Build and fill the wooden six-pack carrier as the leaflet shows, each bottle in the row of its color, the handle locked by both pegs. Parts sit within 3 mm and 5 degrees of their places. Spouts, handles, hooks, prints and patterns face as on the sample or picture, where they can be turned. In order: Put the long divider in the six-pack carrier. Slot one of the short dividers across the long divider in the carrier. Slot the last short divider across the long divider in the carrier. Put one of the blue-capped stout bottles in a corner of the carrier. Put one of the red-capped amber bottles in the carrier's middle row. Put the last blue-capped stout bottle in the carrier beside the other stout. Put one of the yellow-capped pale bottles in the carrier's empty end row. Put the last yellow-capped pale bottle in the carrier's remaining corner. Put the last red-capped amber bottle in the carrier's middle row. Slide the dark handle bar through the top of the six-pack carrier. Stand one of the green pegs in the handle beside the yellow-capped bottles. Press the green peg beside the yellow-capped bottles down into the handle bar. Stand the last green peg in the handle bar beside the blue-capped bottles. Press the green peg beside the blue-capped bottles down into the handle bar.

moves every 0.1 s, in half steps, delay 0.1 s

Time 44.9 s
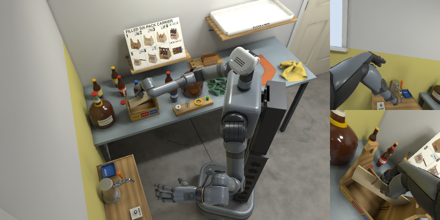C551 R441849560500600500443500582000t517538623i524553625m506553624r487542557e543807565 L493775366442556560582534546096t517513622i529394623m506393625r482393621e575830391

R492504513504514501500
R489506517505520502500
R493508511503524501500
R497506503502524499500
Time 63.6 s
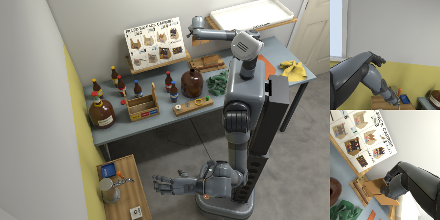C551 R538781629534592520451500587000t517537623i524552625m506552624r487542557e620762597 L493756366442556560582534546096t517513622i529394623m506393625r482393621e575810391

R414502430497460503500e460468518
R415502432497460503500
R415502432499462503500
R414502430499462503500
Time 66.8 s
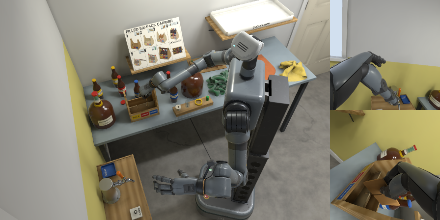C551 R449851560489595531406500467000t517537623i524552625m506552624r487542557e560788581 L493756366442556560582534546096t517513622i529394623m506393625r482393621e575810391

hold
Re506518487
Re512534475
Re512540468
R503500501e512538466
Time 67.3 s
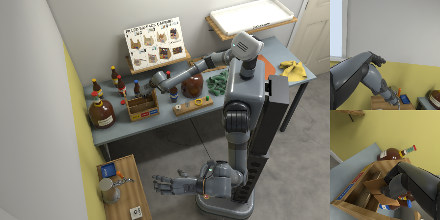C551 R449850560489595530406500467000t517537623i524552625m506552624r487542557e562793577 L493756366442556560582534546096t517513622i529394623m506393625r482393621e575810391

Re509526476
hold
hold
R500504500501500502500
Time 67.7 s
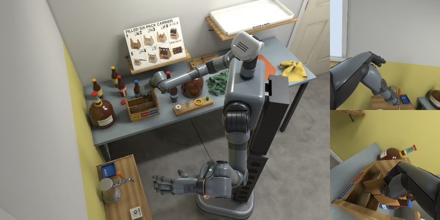C551 R449850560489595530406500467000t517537623i524552625m506552624r487542557e563797574 L493756366442556560582534546096t517513622i529394623m506393625r482393621e575810391

R500506500499498504500
R502508499498494507500
R500508500498492507500
R499510498498492505500
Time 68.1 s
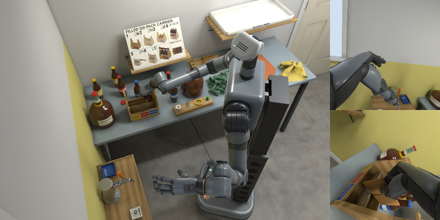C551 R449852560486594530406497465000t517537623i524552625m506552624r487542557e565797574 L493756366442556560582534546096t517513622i529394623m506393625r482393621e575810391

R499508498498494505500
hold
hold
hold
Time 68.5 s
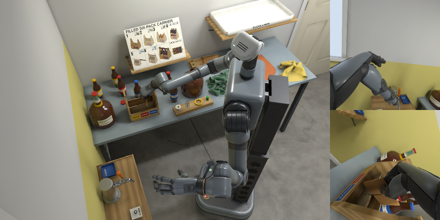C551 R449853559481594528408493461000t517537623i524552625m506552624r487542557e566797575 L493756366442556560582534546096t517513622i529394623m506393625r482393621e575810391

hold
hold
R502504499498498501500
R502508499
R502512499
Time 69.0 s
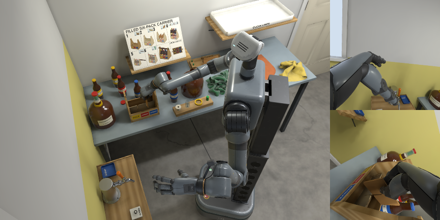C551 R449854559481594527409493460000t517537623i524552625m506552624r487542557e566797575 L493756366442556560582534546096t517513622i529394623m506393625r482393621e575810391

R499514498502500499500
R501514497504500501500
R501510496508500504500
R502510495510500503500
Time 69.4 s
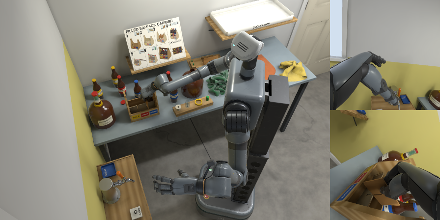C551 R449857559480593530409493460000t517537623i524552625m506552624r487542557e566799573 L493756366442556560582534546096t517513622i529394623m506393625r482393621e575810391

R501510497510500503500
R501512497507500502500
R501512497
R501508497
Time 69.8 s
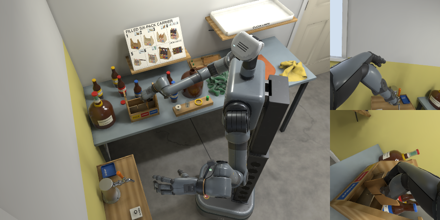C551 R449859558479592534409494460000t517537623i524552625m506552624r487542557e567800571 L493756366442556560582534546096t517513622i529394623m506393625r482393621e575810391

hold
hold
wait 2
R500510500
R500522500
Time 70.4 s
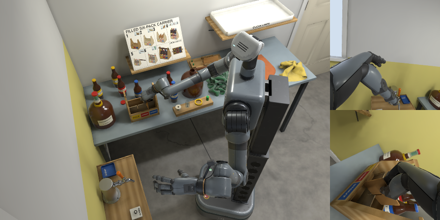C551 R449859558479592534409494460000t517537623i524552625m506552624r487542557e567801571 L493756366442556560582534546096t517513622i529394623m506393625r482393621e575810391

R500534500
R500540500503500501500
R501544502
R502542499
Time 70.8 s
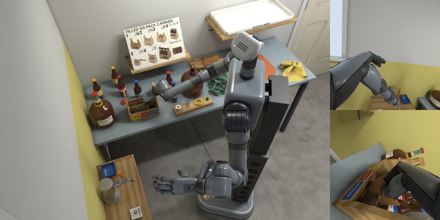C551 R449866558479591535409494460000t517537623i524552625m506552624r487542557e566802568 L493756366442556560582534546096t517513622i529394623m506393625r482393621e575810391

R500536500
R500532500
R500524500
R501520502
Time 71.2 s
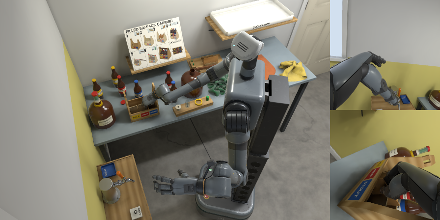C551 R449875558478591535409494459000t517537623i524552625m506552624r487542557e565804563 L493756366442556560582534546096t517513622i529394623m506393625r482393621e575810391

R501512502
hold
R501502502
hold
